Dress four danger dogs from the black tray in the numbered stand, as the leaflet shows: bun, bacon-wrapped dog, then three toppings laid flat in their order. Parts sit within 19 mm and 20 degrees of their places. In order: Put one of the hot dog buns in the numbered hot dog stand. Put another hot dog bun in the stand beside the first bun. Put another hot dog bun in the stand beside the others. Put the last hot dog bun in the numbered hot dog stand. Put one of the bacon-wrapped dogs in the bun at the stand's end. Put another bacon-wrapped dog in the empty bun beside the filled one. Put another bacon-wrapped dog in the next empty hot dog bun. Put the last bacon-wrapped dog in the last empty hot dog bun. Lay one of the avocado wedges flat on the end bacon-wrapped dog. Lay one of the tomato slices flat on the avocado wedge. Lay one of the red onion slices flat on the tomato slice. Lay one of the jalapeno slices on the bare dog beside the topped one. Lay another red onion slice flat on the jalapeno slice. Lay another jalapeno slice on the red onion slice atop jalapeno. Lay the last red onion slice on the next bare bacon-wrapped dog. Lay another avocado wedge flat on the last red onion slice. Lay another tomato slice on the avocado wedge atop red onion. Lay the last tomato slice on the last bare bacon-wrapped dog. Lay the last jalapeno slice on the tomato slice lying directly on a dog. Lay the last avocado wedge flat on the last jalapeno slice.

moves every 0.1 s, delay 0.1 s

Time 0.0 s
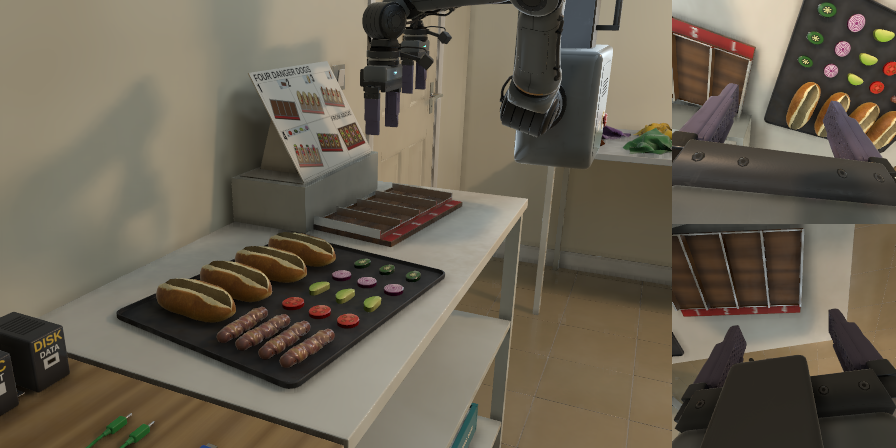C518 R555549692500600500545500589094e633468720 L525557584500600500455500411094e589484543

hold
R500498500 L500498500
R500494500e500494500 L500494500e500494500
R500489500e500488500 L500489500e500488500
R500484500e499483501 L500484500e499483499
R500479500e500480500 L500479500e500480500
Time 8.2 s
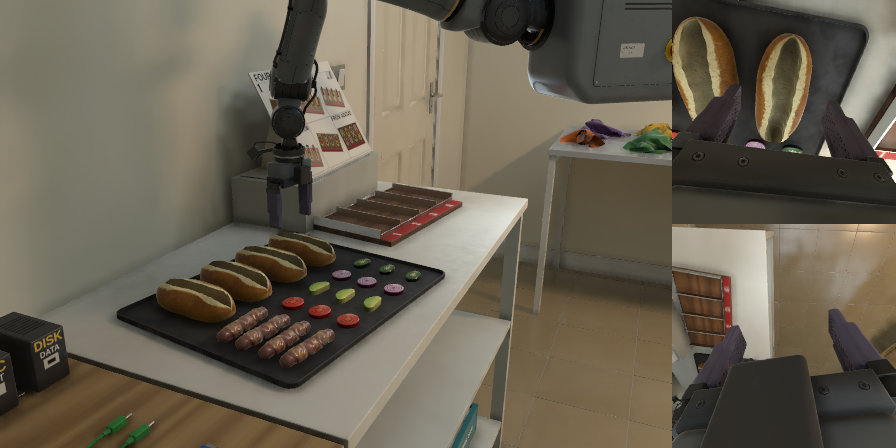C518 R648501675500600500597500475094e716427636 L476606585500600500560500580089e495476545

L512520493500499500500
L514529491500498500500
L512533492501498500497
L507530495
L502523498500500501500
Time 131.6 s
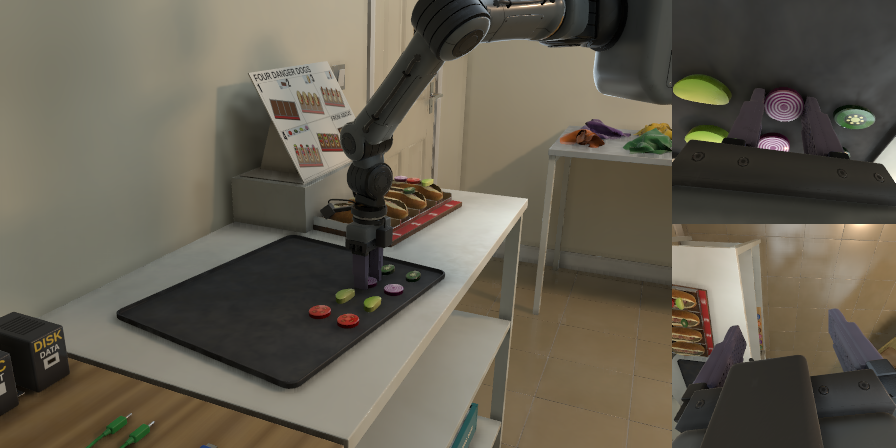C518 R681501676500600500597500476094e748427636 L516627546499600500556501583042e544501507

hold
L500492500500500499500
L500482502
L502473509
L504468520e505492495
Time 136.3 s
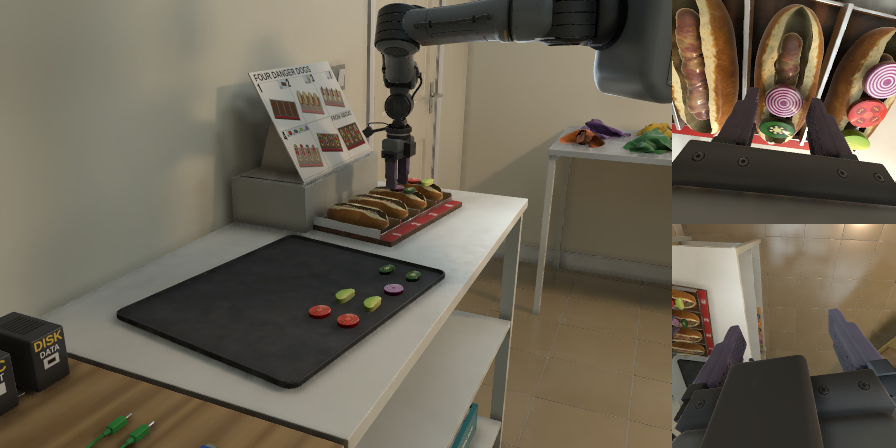C518 R681501676500600500597500476094e748426636 L542610670500600500558500582053e534507605

L492495453500499500500
L491498448
L491500446
L491500446
L491500446500499500500
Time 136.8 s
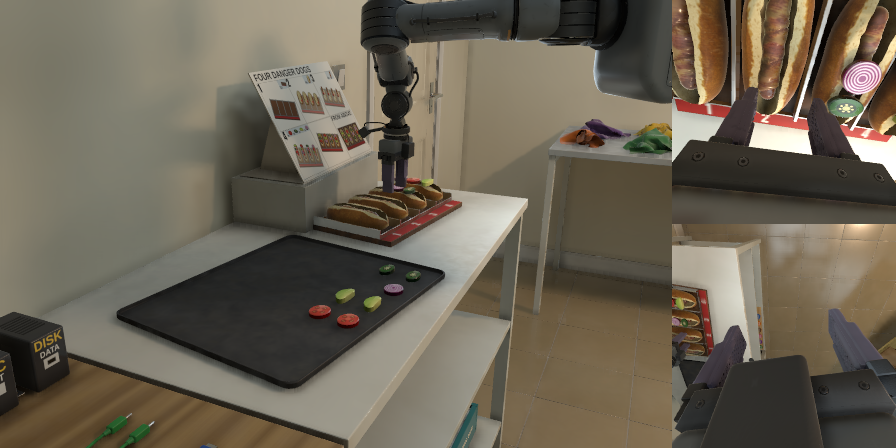C518 R681501676500600500597500476094e748426636 L538607646500600500557500582056e525504582

L491501446
L491501446
L491500446499499500500
L491500446
L491500446
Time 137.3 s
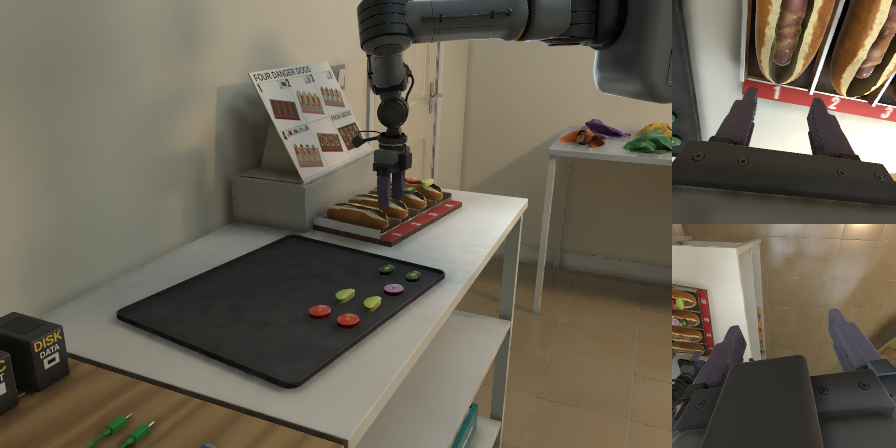C518 R681501676500600500597500476094e748426636 L533607613499600500556501583056e525502546

L491500445e517497445
L491500446500499500500e521499446
L492502447e523497449
L492503447e525493455
L491505449e525494460
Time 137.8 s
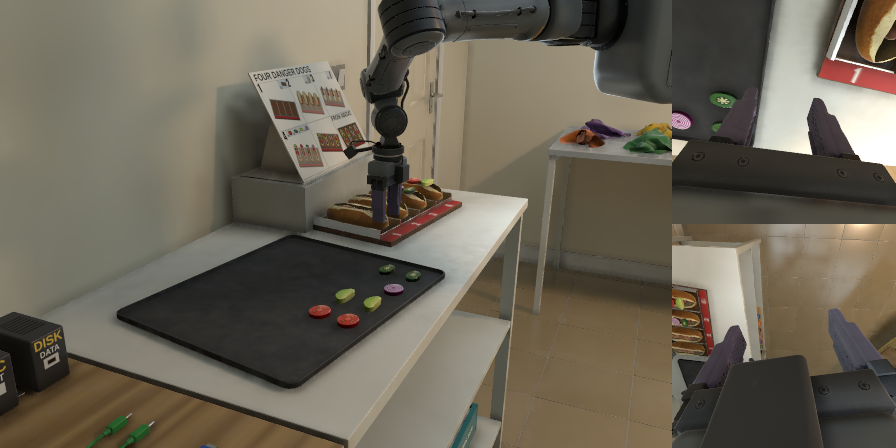C518 R681501676500600500597500476094e748427636 L528607586499600500555501584056e533501523

L492507454500499500500e523493468
L494510466e515496480
L496512478e508500489
L498508490e503501496
hold
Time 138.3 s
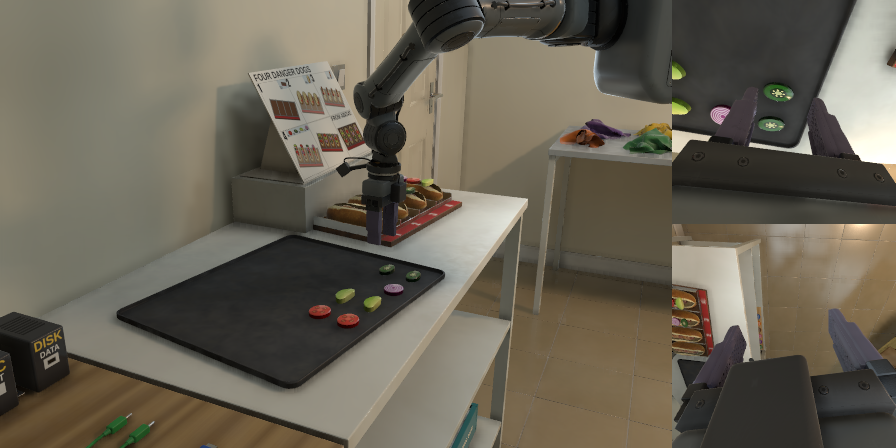C518 R681501676500600500597500476094e748427636 L524612564500600500554501584056e543498508

hold
hold
L503510499
L507520497500501499500
L508526496
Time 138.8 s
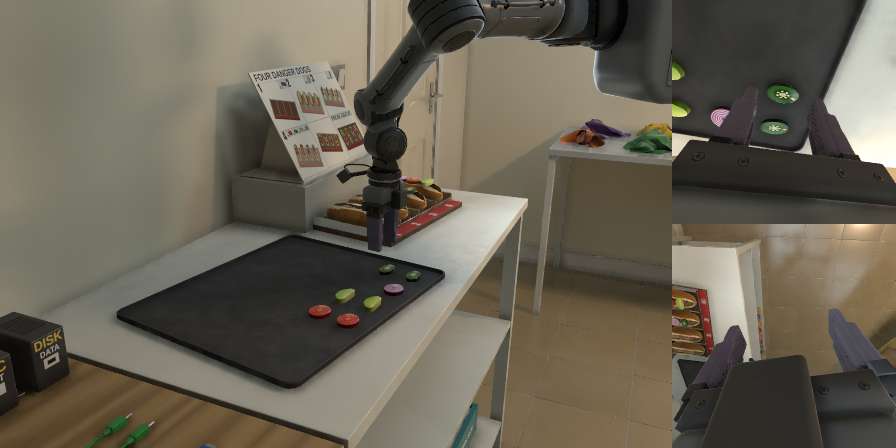C518 R681501676500600500597500476094e748427636 L525615564500600500554501584056e543499508

L506527496500501500497
L504524498500501500496
L502518499e490500514
L500510500e492497508
L500503500501500500497e498498503
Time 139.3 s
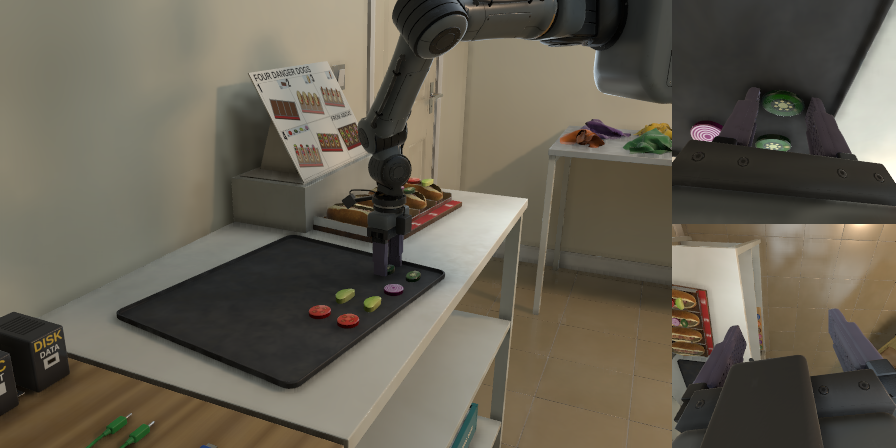C518 R681501676500600500597500476094e748426636 L528627562500600499556500583052e538500515

hold
L500499500500500500497
hold
L500500500500500500497
hold
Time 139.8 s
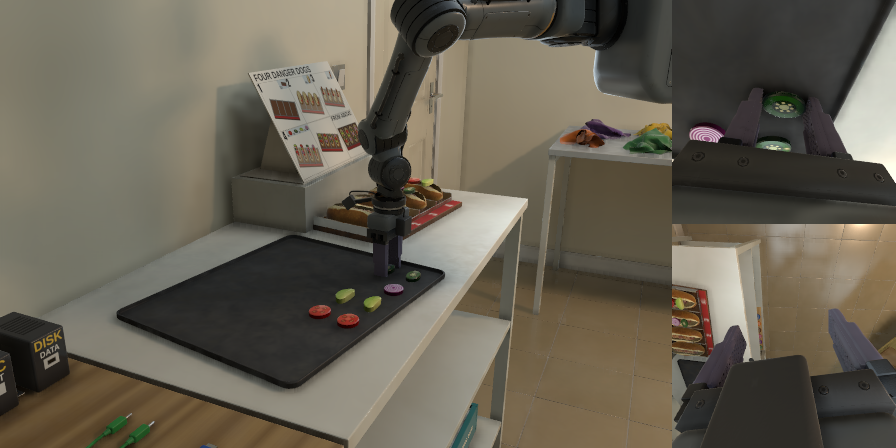C518 R681501676500600500597500476094e748426636 L528628562500600500556500583046e537500516

L500500500
hold
L500499500
L500492500
L500483502500500501500
L500472509
L501465518e505496493
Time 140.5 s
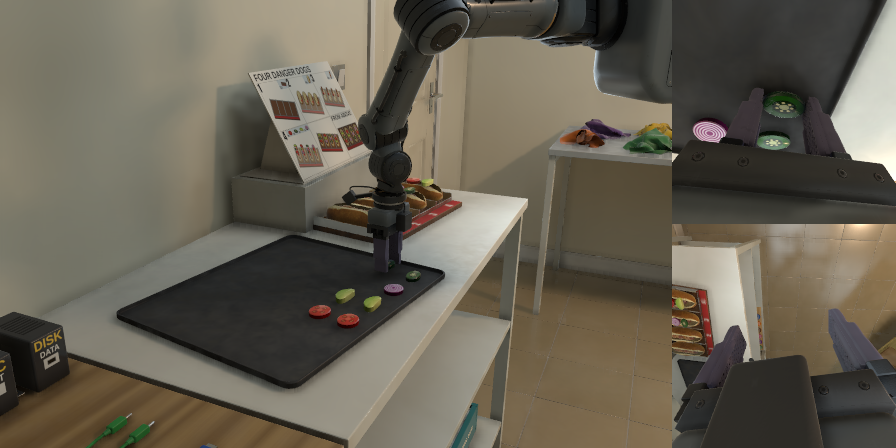C518 R681501676500600500597500476094e748426636 L528622563500600500556500583045e540497513

L501468532e496502505
L502476545e485507521
L503482552
L503486553500501500500
L503492553
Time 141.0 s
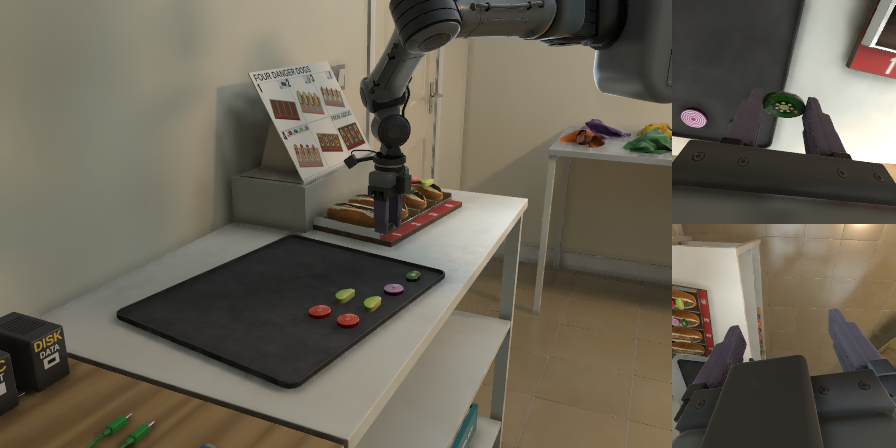C518 R681501676500600500597500476094e748426636 L529608584499600500556500583045e532500524

L503497554
L503500555
L503500555
L503500554
L503500554500501500500
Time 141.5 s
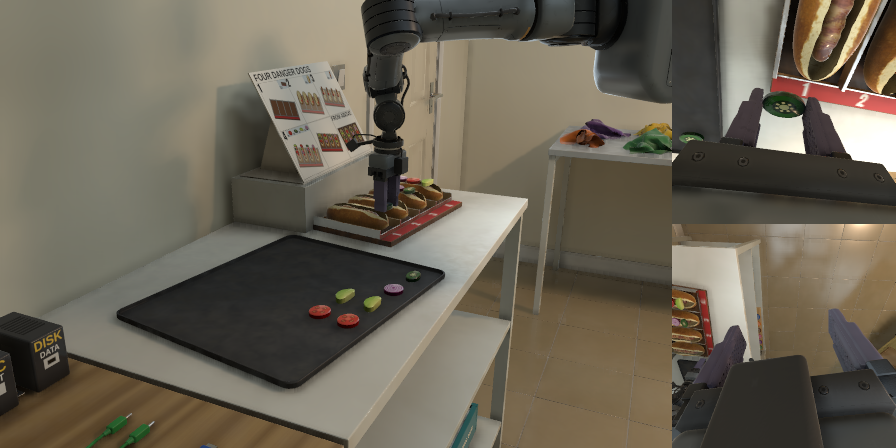C518 R681501676500600500597500476094e748426636 L531607614500600500556500583045e524503553

L503500554e497502554
L503500555
L502499555
L503500554
L503500554
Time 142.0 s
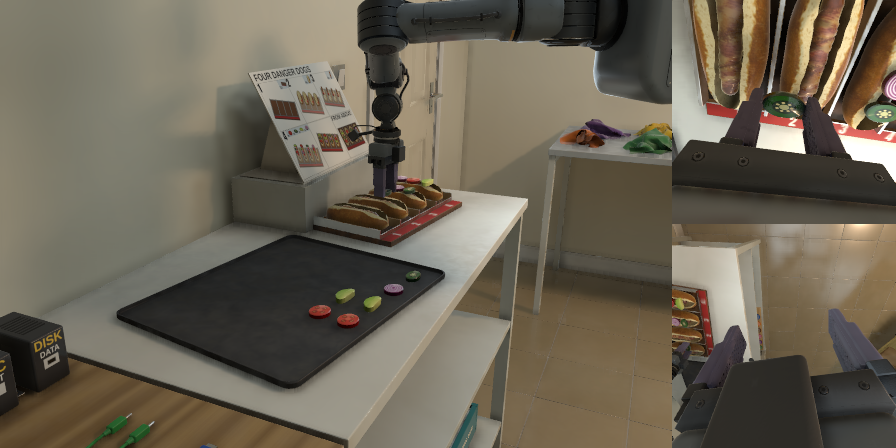C518 R681501676500600500597500476094e748427636 L532607644500600500557500582045e525505582

L503500553
L502500551
L502501547500501500500
L502503537e520501536
L502504525
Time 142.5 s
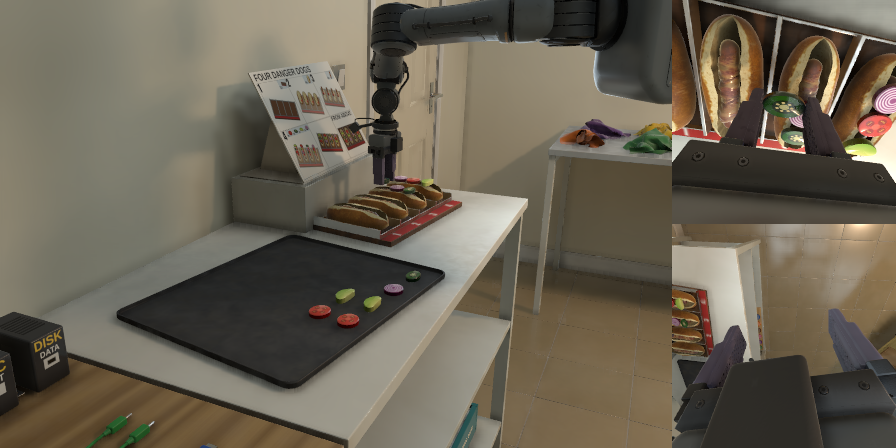C518 R681501676500600500597500476094e748427636 L534607670500600500557500582045e533507603

L500503513
hold
hold
hold
L500508500501500500500
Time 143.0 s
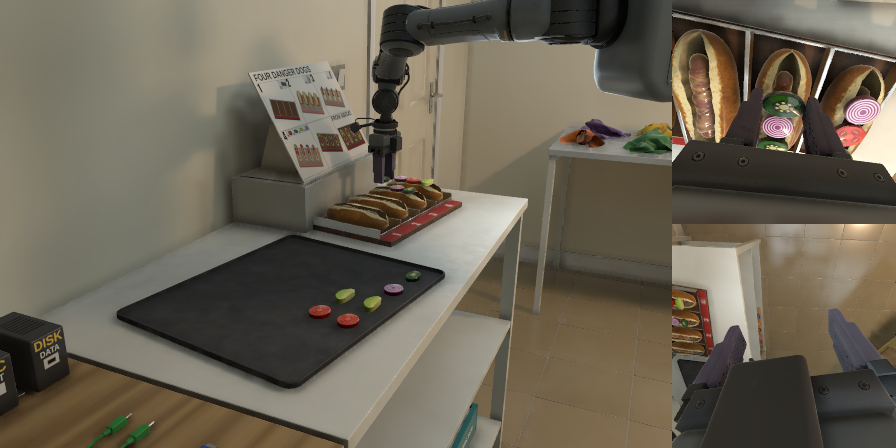C518 R681501676500600500597500476094e748426636 L534608677500600500558500582045e538507610

L500516500501500500512
L500513500
hold
hold
hold
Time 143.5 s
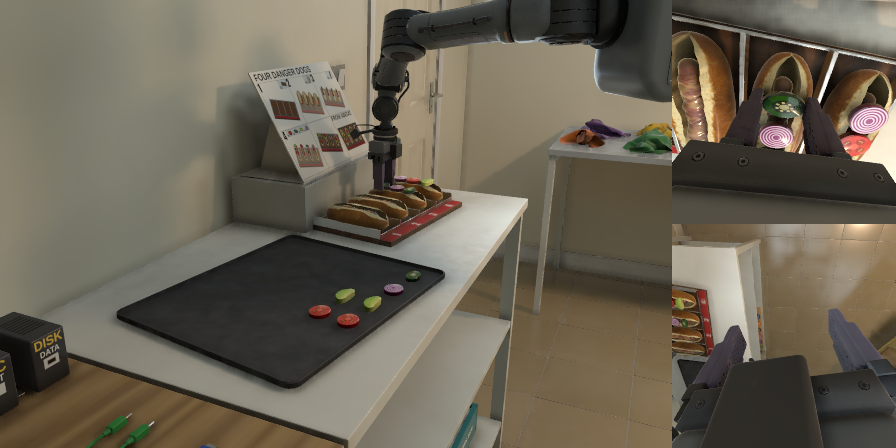C518 R681501676500600500597500476094e749426636 L534613677500600501558500582047e538510611

hold
hold
hold
L500493499
L500487497499500500495
L499486484499499500500
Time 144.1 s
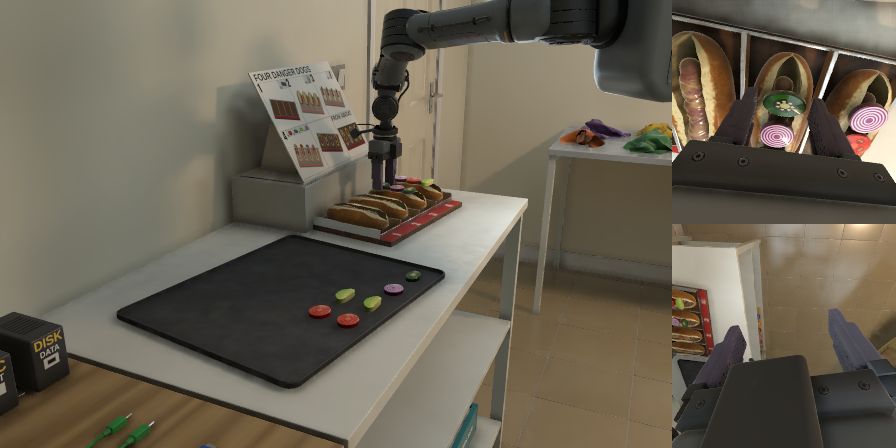C518 R681501676500600500597500476094e749426636 L534611676500600500558500582057e538508610

L498489468
L497494454
L497498450500499500500
L497500448
L497500447500499499500
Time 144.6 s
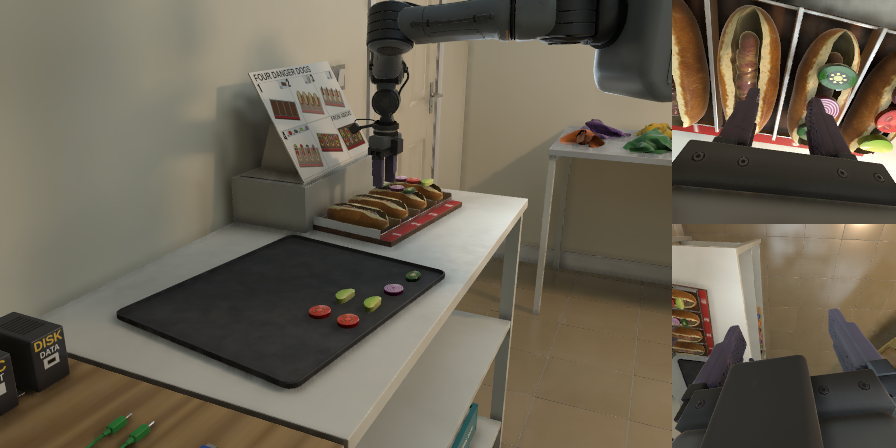C518 R681501676500600500597500476094e749426636 L533607659499600500556500583052e528506593

L497500447
L497501447500499499500
L497501448499499500500
L497500447499499500500
L497500448500499500500
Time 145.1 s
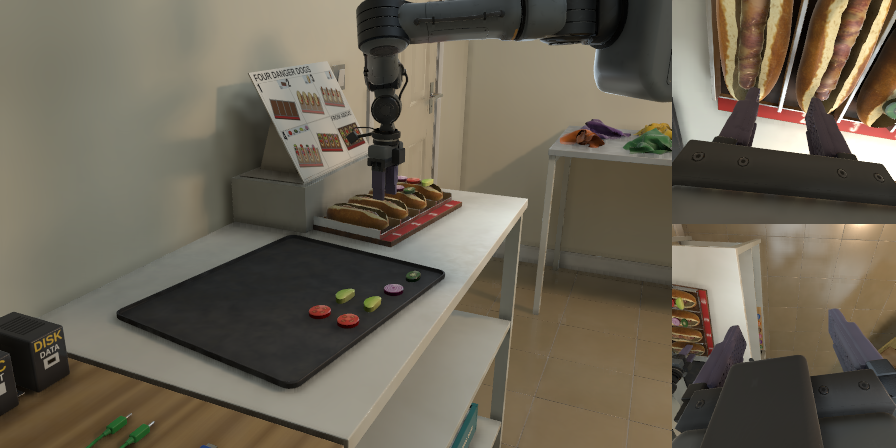C518 R681501676500600500597500476094e749426636 L531607629500600500555500584052e523504565

L497501447500498500500
L498500448e511496449
L497500448e515497449
L497500447500499499500e518497450
L497500448e521494452
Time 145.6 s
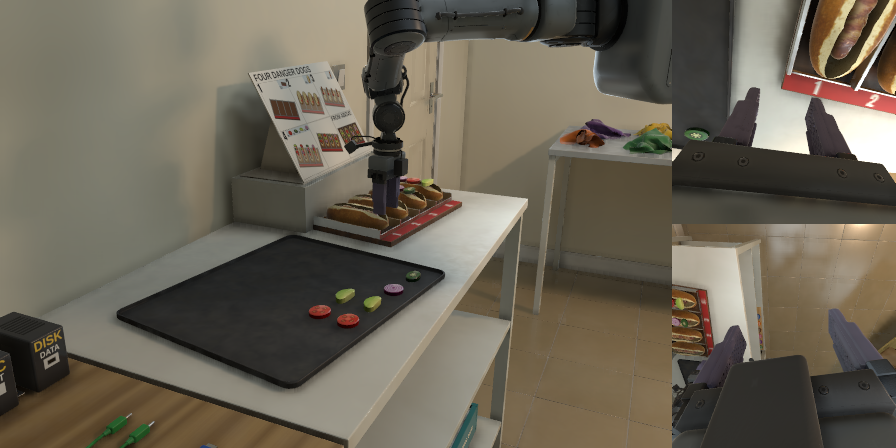C518 R681501676500600500597500475094e748427636 L529607600499600500553500585052e527501536

L497501447499499500500e522493454
L497502447e526492457
L497502448500499500500e528489460
L497502448500498500500e530488462
L496502447e530489467
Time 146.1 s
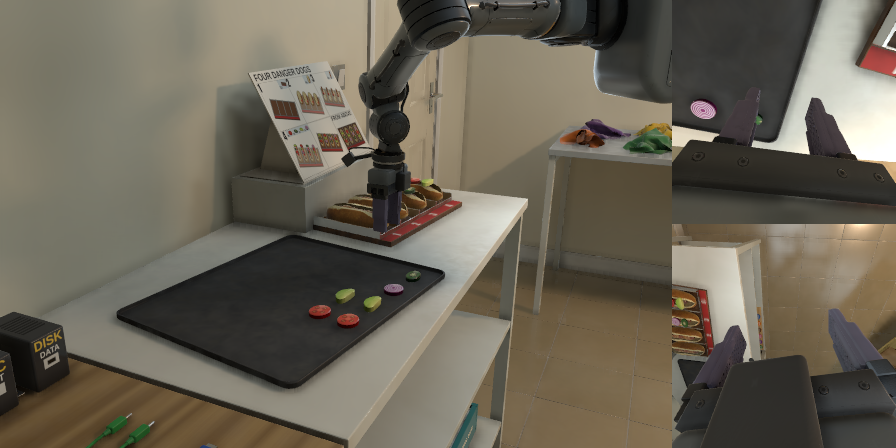C518 R681501676500600500597500476094e748427636 L527607569500600500551500586052e544496507

L497503448500499500500e530490471
L497503451500499500500e529489474
L497505455500499500500e524493481
L498509468500499500500
L499511480
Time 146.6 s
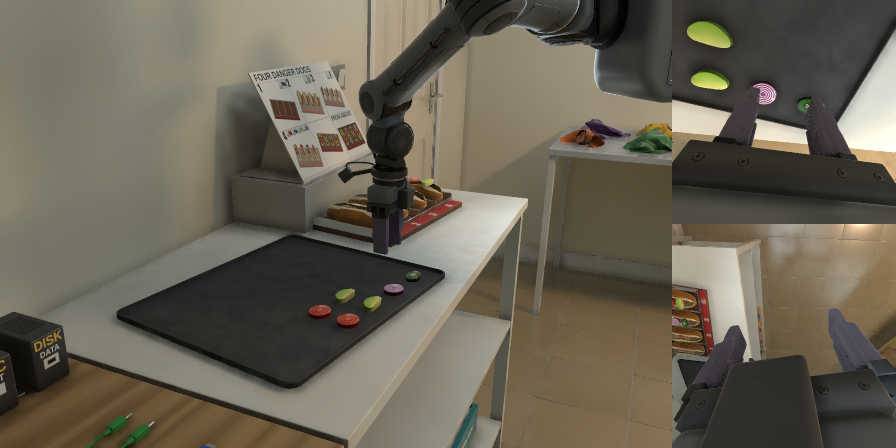C518 R681501676500600500597500476094e748426636 L526609544500600500550500587052e556492496

L499507491
hold
hold
hold
hold
L504509498500499500500
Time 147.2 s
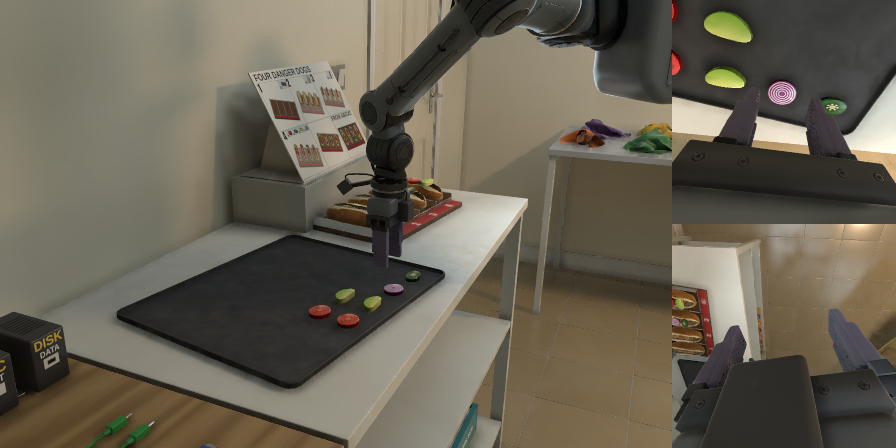C518 R681501676500600500597500476094e748427636 L525612539500600500549500587052e558492495

L507519497500498500500
L508526496500498500500e497514501
L506528497500498500497e496516502
L504525498500498500496e495515503
L501518499
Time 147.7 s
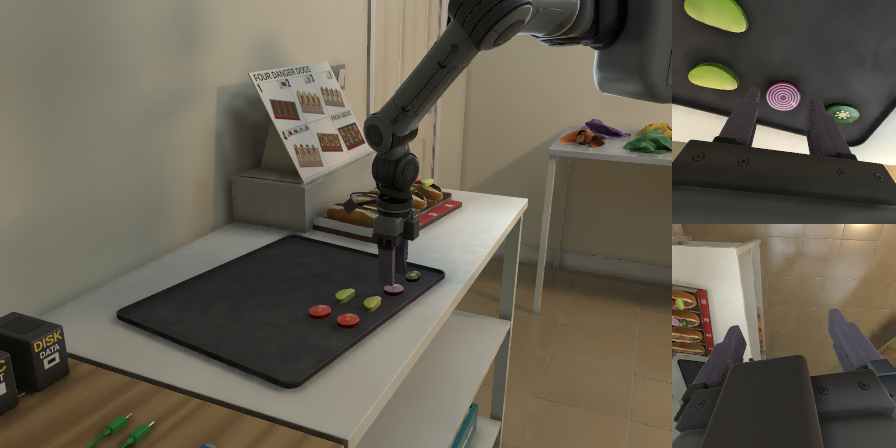C518 R681501676500600500597500476094e748427636 L529624537500600500546500589052e555499496

L500509500
L500503500
L501500499500500500497
hold
L500500500500500501497
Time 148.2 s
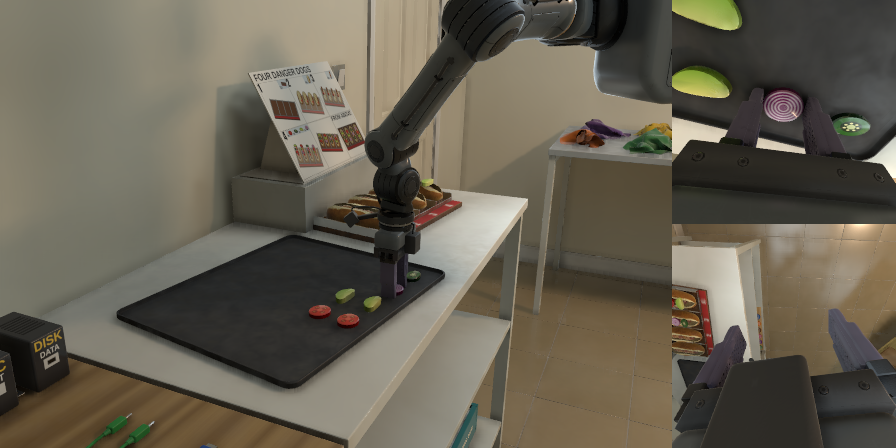C518 R681501676500600500597500476094e748427636 L529628537500600500546500589045e555500497

hold
L500500500500500500497
hold
hold
L500491500
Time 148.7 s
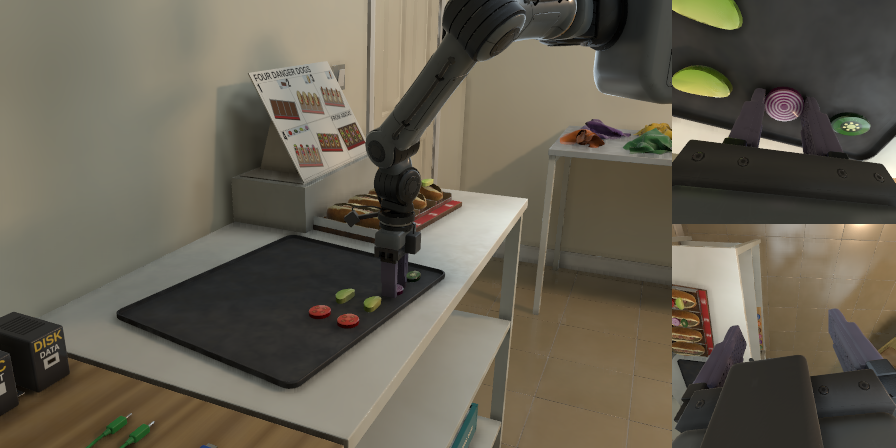C518 R681501676500600500597500476094e748427636 L529628537500600500546500589041e555500497

L500481502500500499500
L501472511
L501468523500501500500e502489499
L502474538e490498508
L503483549500502500500e478505518
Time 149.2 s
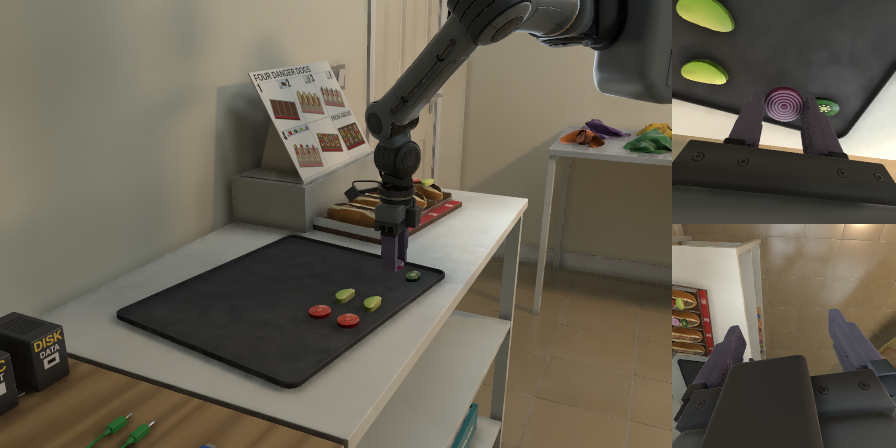C518 R681501676500600500597500476094e748426636 L530614546500600500546500589041e555495497

L503488556e471507526
L504490556500502500500e468510531
L504490555500502499500e467510534
L504491556500502499500e469510540
L504493555500502500500e470508543
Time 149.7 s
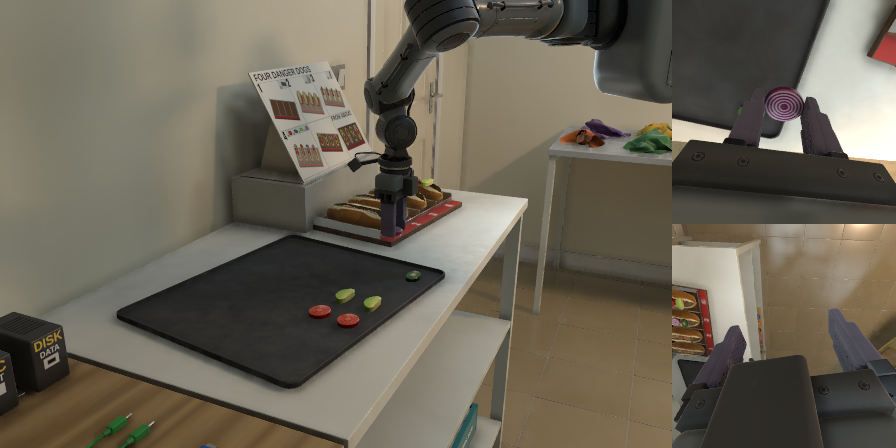C518 R681501676500600500597500476094e748427636 L532608577501600500550500587041e538500515

L504495556500502500500e472507548
L504498556500502500500
L503499556500503500500
L504500555
L504500556500502500500
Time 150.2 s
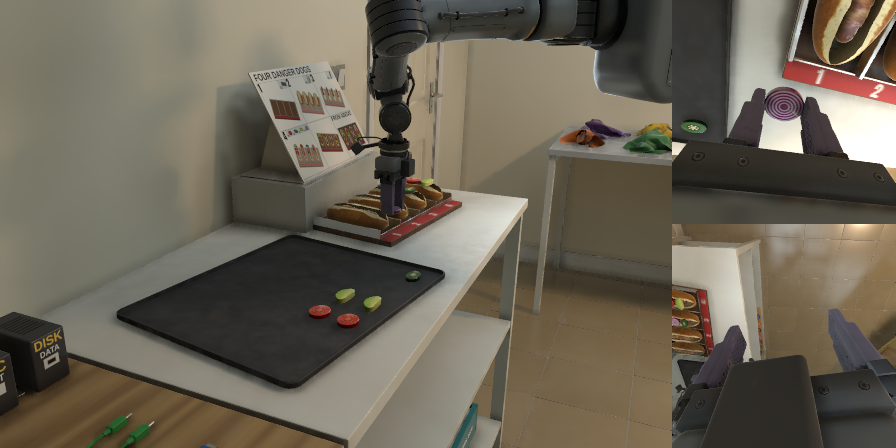C518 R681501676500600500597500476094e748426636 L534607608500600500553500585041e525502544

L504500556500502500500
L504500556500502500500
L504500553501502500500
L503501549501502500500e503500549
L502503538500502500500e504498539
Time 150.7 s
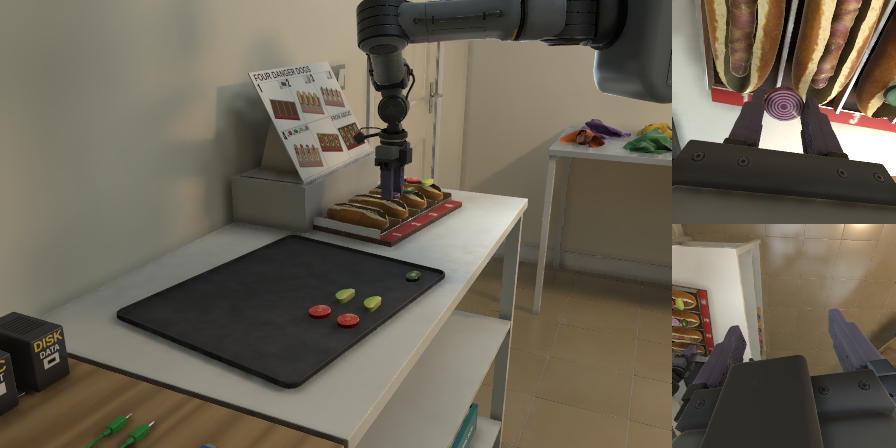C518 R681501676500600500597500476094e748426636 L536607635501600500556500583041e523504568

L502504528
L501503513
hold
hold
hold
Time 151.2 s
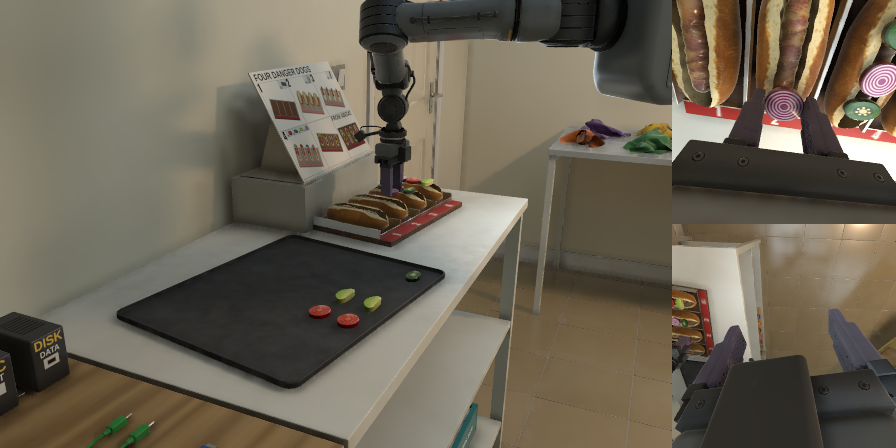C518 R681501676500600500597500476094e748427635 L537608645501600500557500582041e525504581

hold
hold
L499509499500501501500
L499516499500501501512
L500512499
hold
